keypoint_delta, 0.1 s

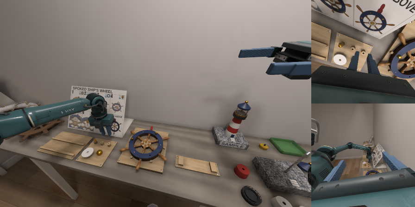R 238 35 260, -98 7 17, 16 -13 98, 110. L -273 437 413, 0 100 0, 100 0 -5, 24. Base. Camera 521, 0 51 86, 100 0 0

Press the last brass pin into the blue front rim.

R500500500 L450502501500500505500500495 B500500500
